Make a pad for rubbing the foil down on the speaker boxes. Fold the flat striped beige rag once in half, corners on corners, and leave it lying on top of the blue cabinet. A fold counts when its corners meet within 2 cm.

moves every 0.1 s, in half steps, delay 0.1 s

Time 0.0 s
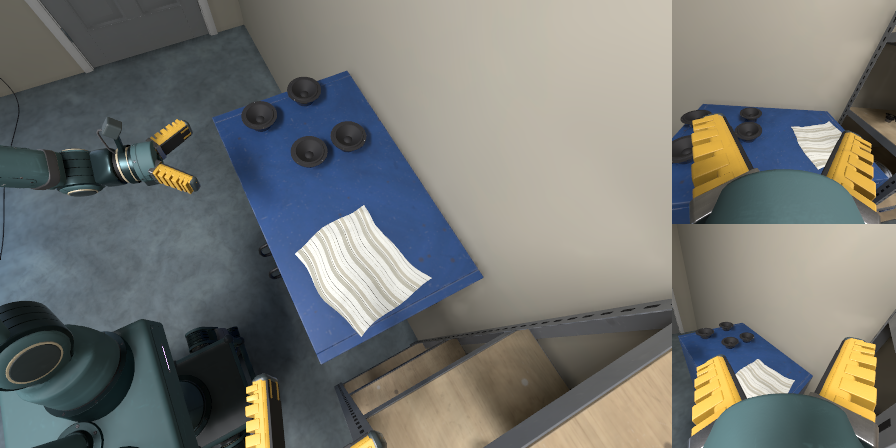C568 R499595243539507592586462466087e421567143 L436636340596507529529499404087e357567284

hold
R494510509496500501500 L513506498502506506500
R483524525486500501500 L535516497504514515500
R477542542477498502500 L552526496507522522500
R476558555470494503500 L561532495509526526495
R484568562464494502500 L561534492507526527500
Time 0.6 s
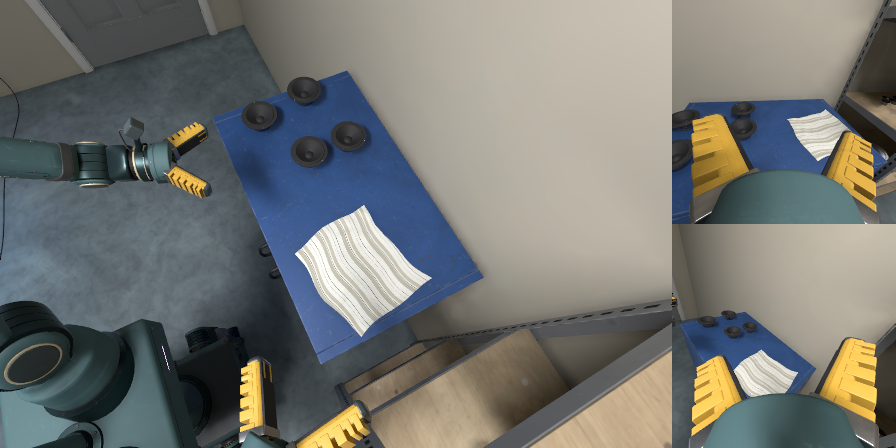C568 R496601249538518591587460472087e422567144 L443640340597517518518505402084e360568287

R493576565461492501492 L561534492509526528492
R504578562466492501500 L558532494507526527500
R512578560469492498500 L556532496506526525500
R518572554472492499491 L552530494507522522492
R520570547473492497500 L548528494507520522500
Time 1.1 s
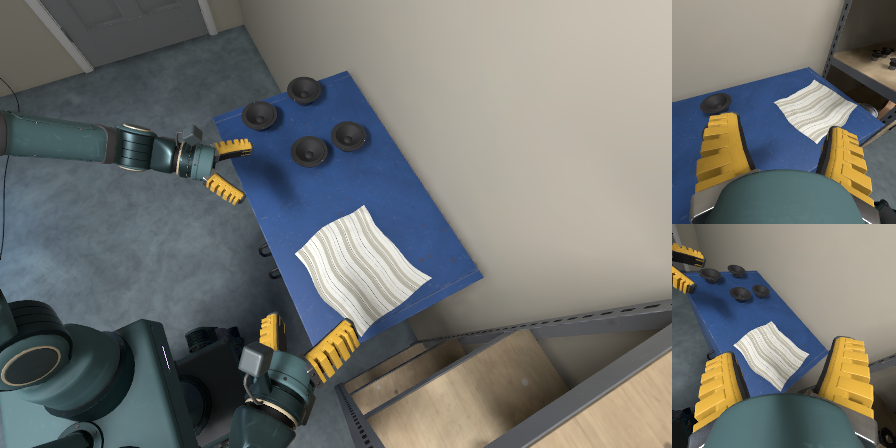C568 R496621265531546583589454492076e438566156 L459649338592539497492513401072e369571296

R521566542474490499490 L545526494507520522491
R528570541473488500500 L548530494507522522500
R538574541468486501491 L552534494508524524491
R547578537467484502500 L558538494507526527500
R550574530466484505492 L558538494507526527494
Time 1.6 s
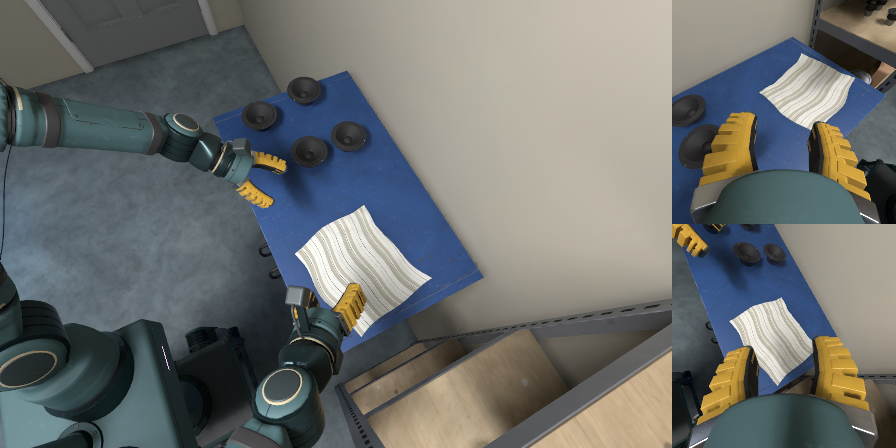C568 R504640277523566572588455514056e449568178 L472657336579558483469516406054e380575303

R552570524468484507500 L557538493509528528500
R555568521469482508500 L557540493510528527500
R556564518470482510500 L555540494509526526500
R557564517467482509500 L557542493509526528500
R558560514469482508500 L557542493509526528500
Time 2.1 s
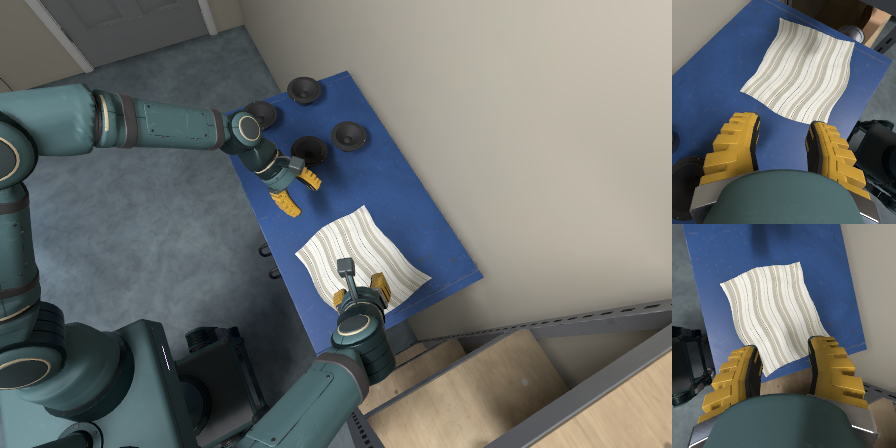C568 R518658283507585552587469539050e460577202 L487667335557577471443512418050e400582308

R557560513470482510500 L557542493509528528500
R558560512470482510500 L554540495509526526500
R557560513467482509500 L551538495508524524500
R551556512469484508500 L536528495505516516500
R546550511472486506500 L516514498503508508500
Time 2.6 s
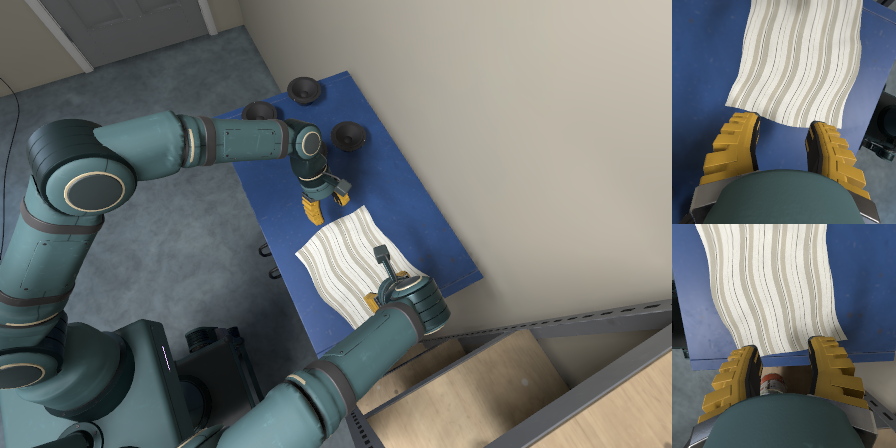C568 R533674286492597524580492559050e472598222 L501678333529590468425501434050e423594307

R532532506482490503500 L502502499501502502500
R511512502493494500500
hold
hold
R500500503
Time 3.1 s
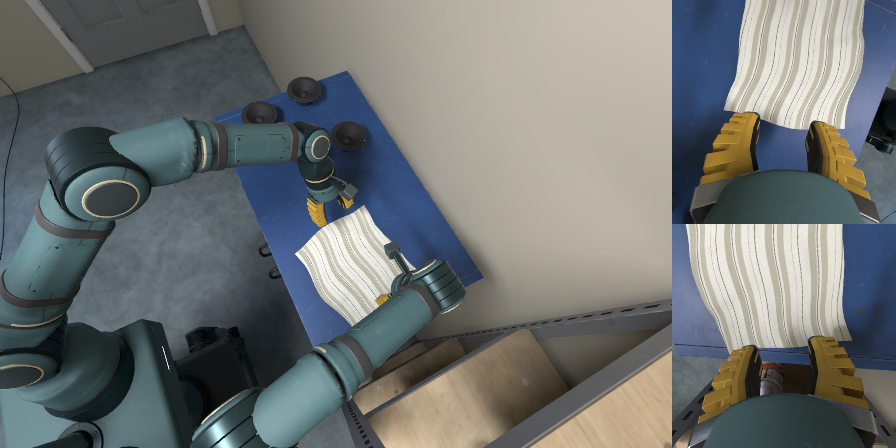C568 R538680286489598513576500565050e479614230 L502679333527591468423500436050e426597306

hold
R501504502 L502502499
R500518503 L508516491
R498538504 L518534484
R498558507 L523556478
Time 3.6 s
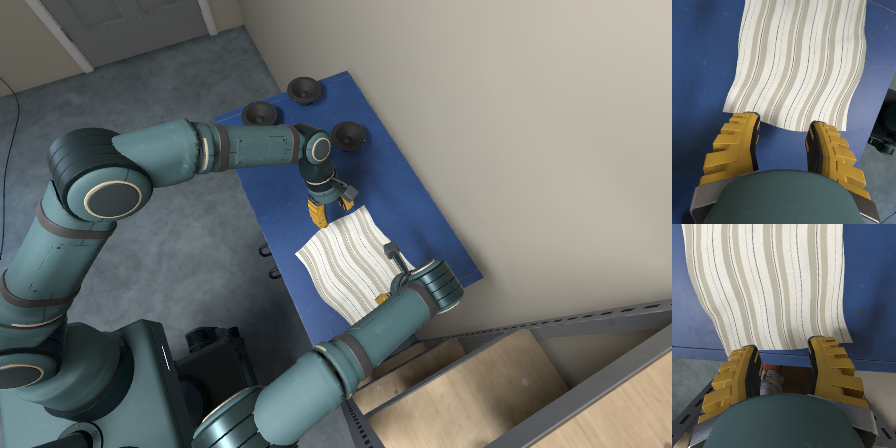C568 R538682287489598513576500565050e479615230 L503681332527591468423500436050e427598306

R499564506 L523564481
R498560504 L512562486
R501550502 L505552494
R500538500 L502540496
R500528500 L502530499
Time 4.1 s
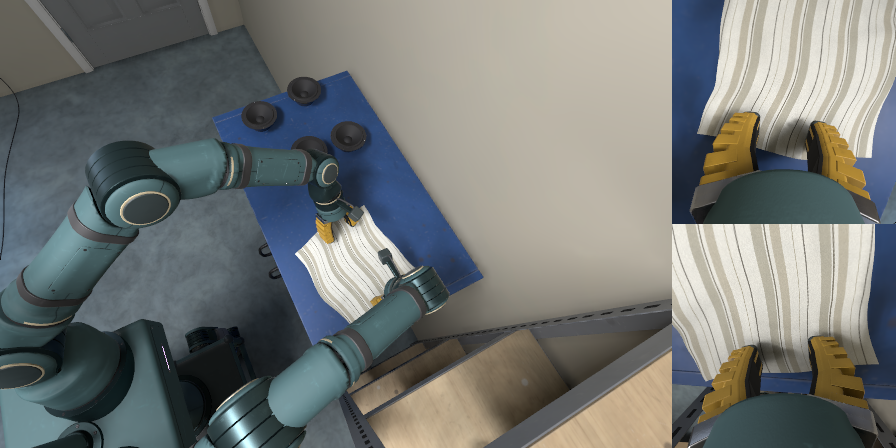C568 R538697288489598513576500565050e480621232 L507696328527591468423500436050e433605307

R500518500 L500518500
R500520500500500500490 L500516500500500500490
R500520500498500501490 L501516502498500501490
R500518500498500501490 L500516503500500503490
L500514503
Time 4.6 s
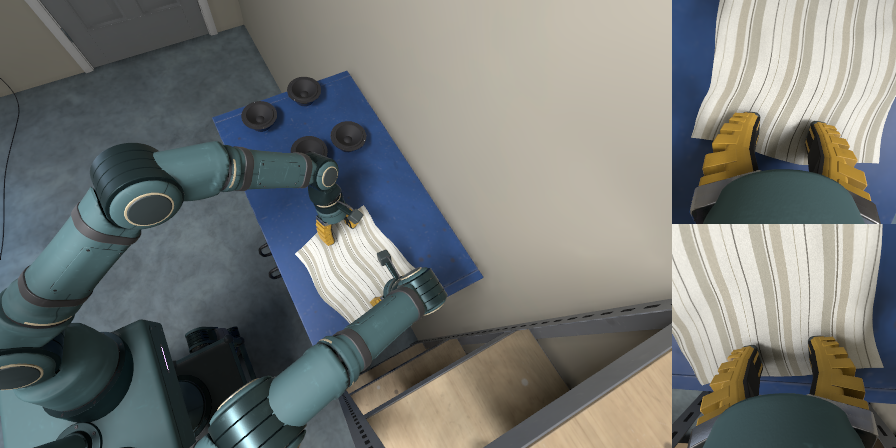C568 R538698288489599513576500564046e481623233 L507697328528590467423500436050e434607308

R503518500500500500490
R503516500500500500490 L500514500500500500490
R501514502500500500490 L498512501500500500490
R500514500501500502490 L500512503498500501490
R500514500501500502490 L500510503
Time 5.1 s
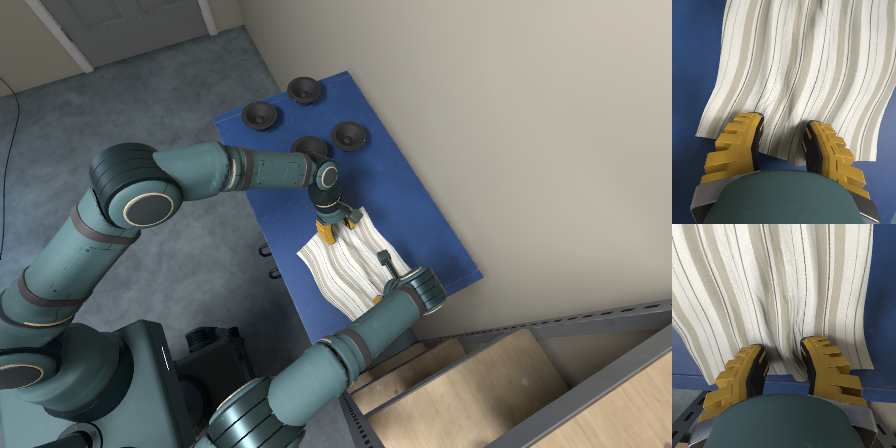C568 R538698288489599513576499564037e481622232 L507697328528590468423501436042e434607307

R500512500498500501490 L498510501500500500490
R501512502498500501490 L500508500500500500490
R501510502500500500490 L501508502500500503490
R502510499500500500490 L501508502500500503490
R500510500500500500490 L500508500500500500490
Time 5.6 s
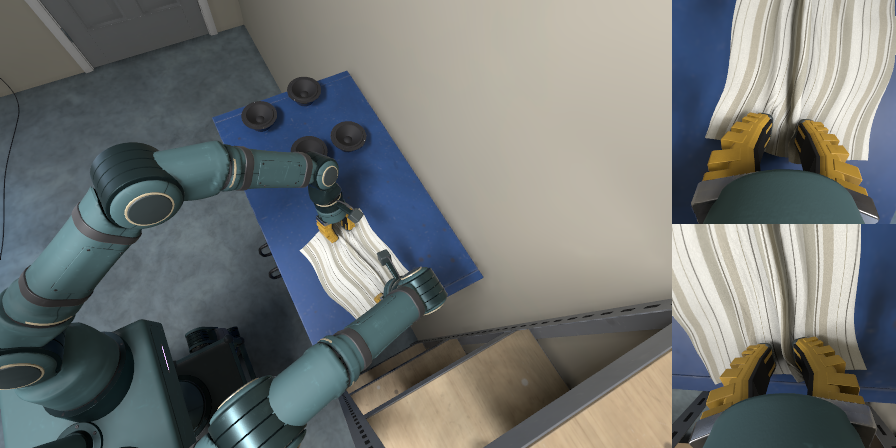C568 R538698288490599513577499564020e481622233 L507697328527591468424500436024e434607307

R500510500498500501490 L498508501500500500490
R500510500500500503492 L498508501500500500490
R502510499501500502493 L500508500500500500493
R502508499500500500495 L500508500498500501494
hold
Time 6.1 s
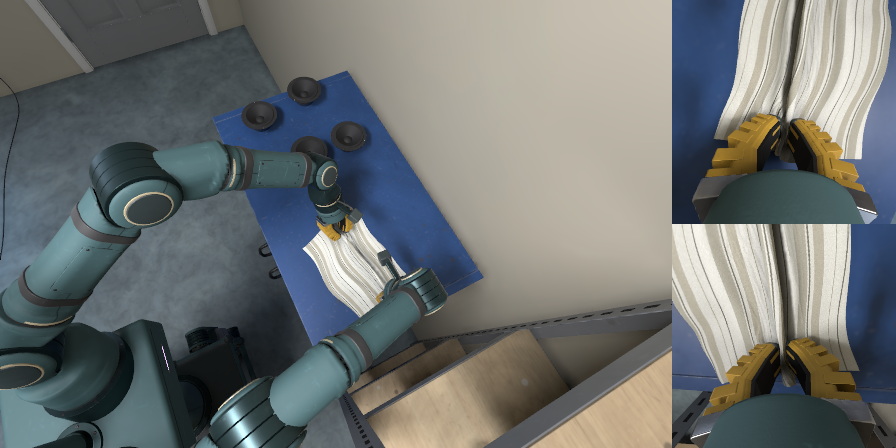C568 R538698288489598514577500564003e481622232 L507697328528591468424501436008e433606307

hold
R500508500
R501504502 L500504500
R501490504 L501490502500500500490
R499472508502500499500 L505472504502500499500
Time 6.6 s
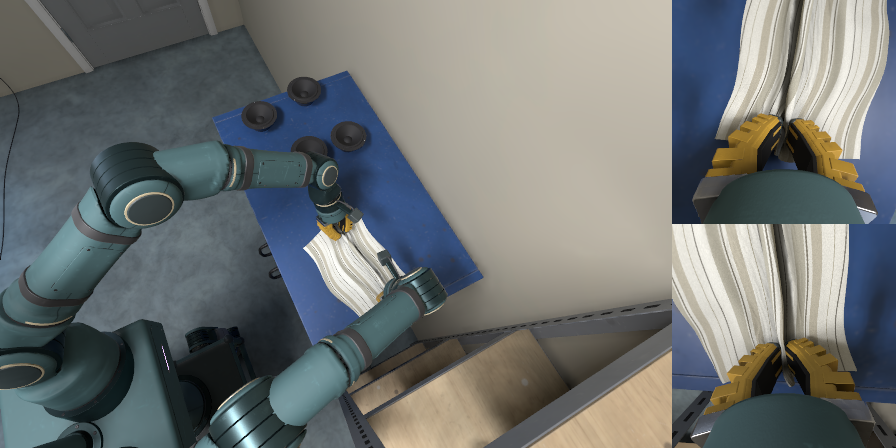C568 R538698288489599513577500564002e481622232 L507697328528590468424500436003e433607307

R500454517505500494500 L507456510505500494500
R505446524508500491500 L510446517508500491500
R511444532508500491500 L513444528508500491500
R517442540510500490500 L517442537508500491500
R517442543509500488500 L515442544509500488500
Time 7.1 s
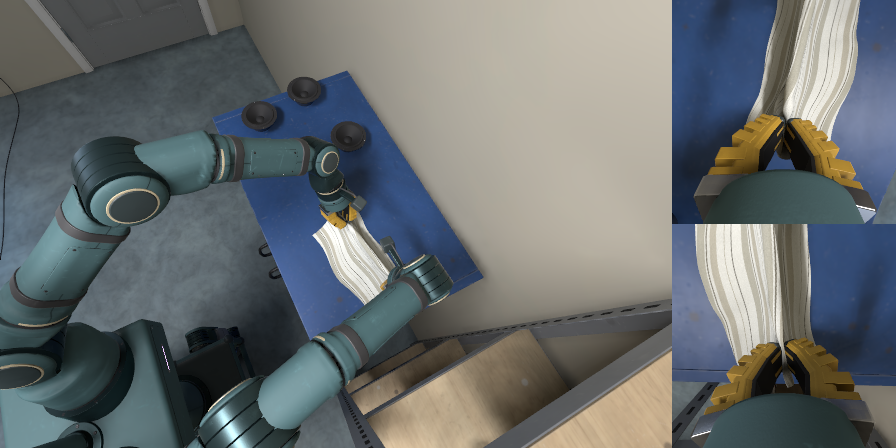C568 R540685294495598518576492564002e479619233 L510685333533590473424508436001e431602306

R515442544509500488500 L513442545509500488500
R514442542509500488500 L514442542509500488500
R512444536510500490500 L511444534510500490500
R496450518508500491500 L495450516508500491500
R478464497505500494500 L478462497507500492500
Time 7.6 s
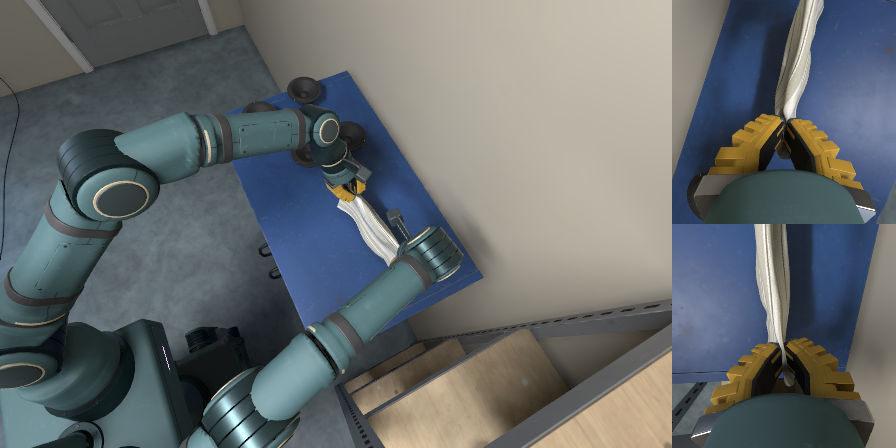C568 R543670304505596526575479563002e478622235 L513670343542589480425521437001e428599307

R463484477 L465484479502500496500
R458508467498500501500 L458510467498500501500
R456530461496500505500 L456532461495500506500
R453544460493500508500 L453544460493500508500
R453550460493500510500e480472493 L453550460493500510500
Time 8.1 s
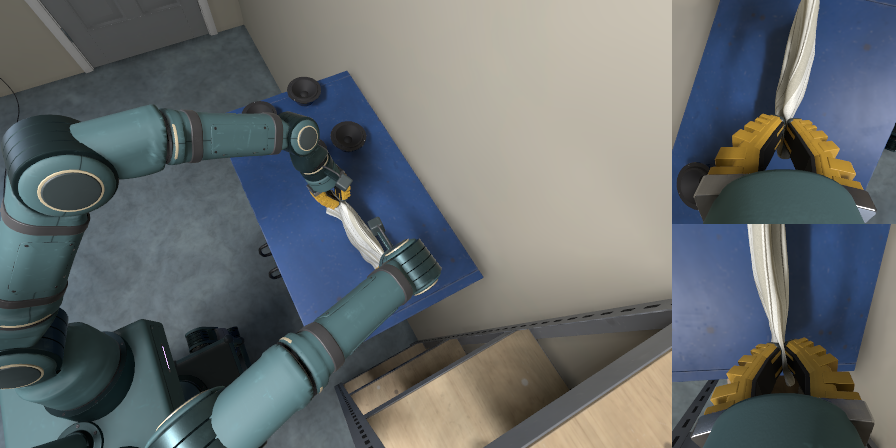C568 R533671297505596526575479563002e471604230 L503671336542589480425521437001e420590305

R455552463493500510500e486482498 L455552463493500510500
R458556464490500510500e492488496 L459556465491500512500
R458556464490500510500e496492498 L457558465490500510500
R457556465491500512500 L457556465490502510500
R457552465491500512500 L458552467493502510500
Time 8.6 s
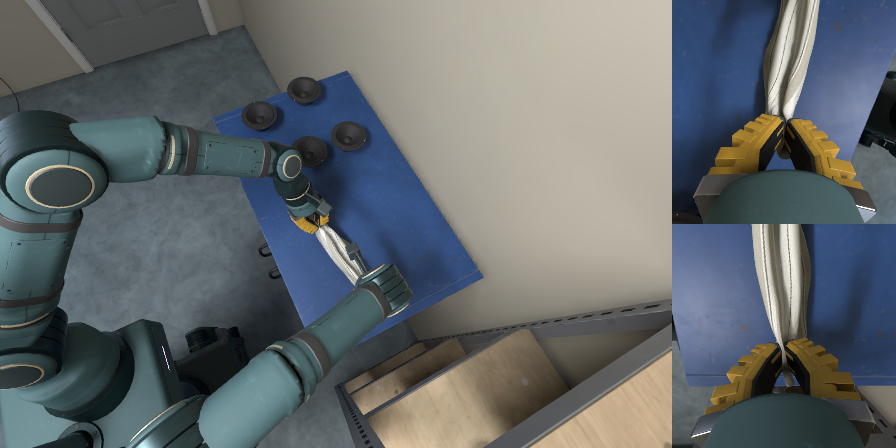C568 R522685288496598519576491564002e467599229 L491685326534590473424509436001e417589305

R461548464492500509500 L461548467493500510500
R466538468493500508500 L463540470493500508500
R470528473 L467528475
R476520478 L473520480497500502500
R485516484498500501500 L484516489
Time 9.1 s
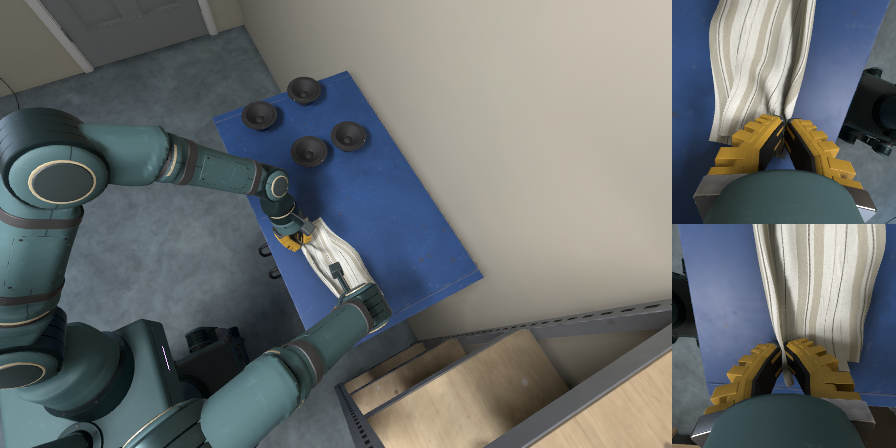C568 R512696279489598514577499564002e467597228 L482695319528591468423501436001e417590307

R494514492 L492514496
R500510497 L497510500
R500504500
hold
hold
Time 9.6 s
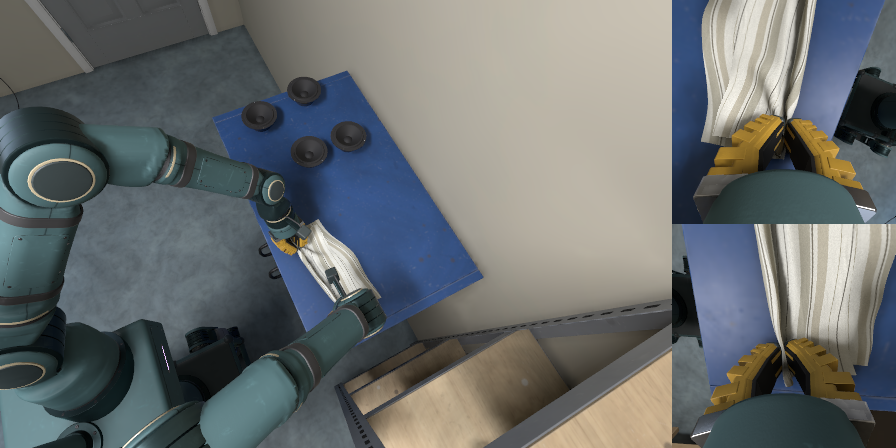C568 R511698278489599513577500564002e467597227 L480697317528590467423500436001e416590307

R494502495500500500520 L494504495501500502522
R486504488500500500540 L486504488501500502540
R480504483500500500540 L479504481498500501540
R479502481498500501540 L479504481498500501540
R485492486498500501520 L486492488500500500536
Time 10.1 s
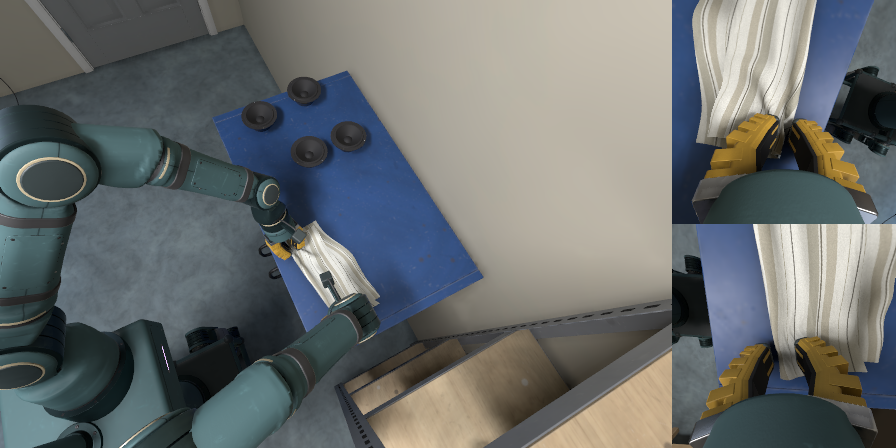C568 R508698275490599514577499564039e466595226 L477697315527591468423500436024e415589307

R493474490 L491474494
R496446488 L486446498
R499424481 L478426501
R501414474 L476412505
R503412473 L476412508
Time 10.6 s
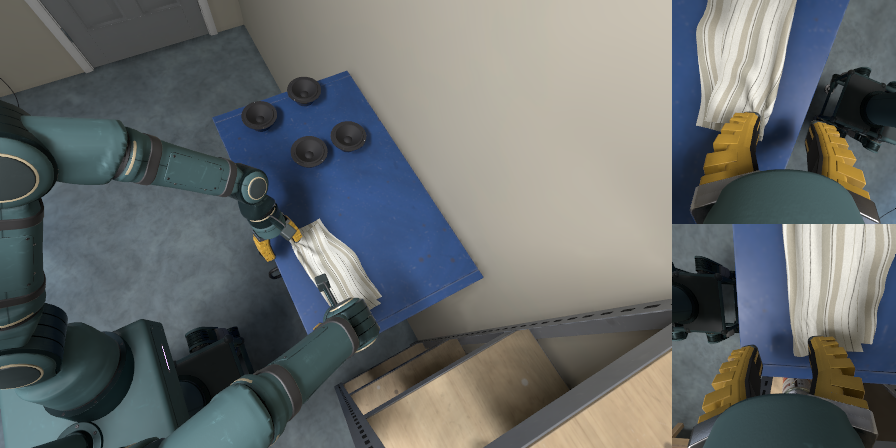C568 R506685271489599513577500564050e462588221 L472685314528591468423501436050e408582303

R503422478 L478422507
R504436482 L482436506
R502464489 L491462504498500501500
R502488496 L497488502
hold
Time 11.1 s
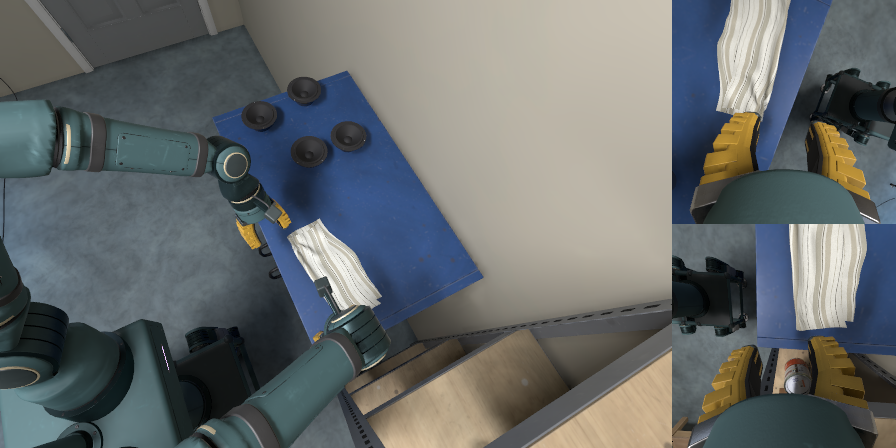C568 R506670266489599513577500564050e457579212 L468669315527591468423500436050e396574298

hold
hold
hold
hold
R500500500
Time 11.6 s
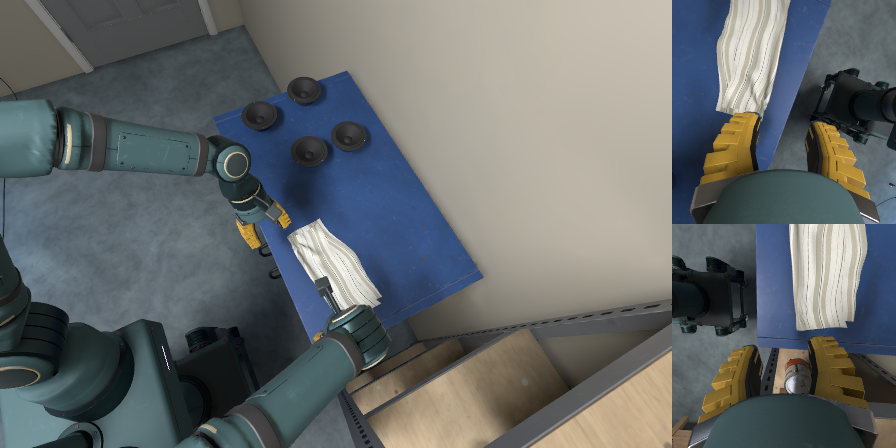C568 R507670266489599513577500564050e457579212 L468669315527591467423500436050e396574298

hold
hold
hold
hold
hold
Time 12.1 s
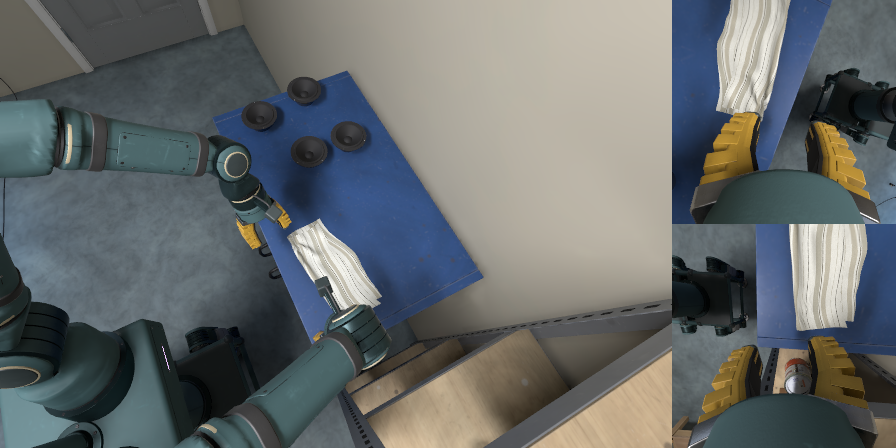C568 R507670266489599513577500564050e457579212 L468669315527591467423500436050e396574298

done
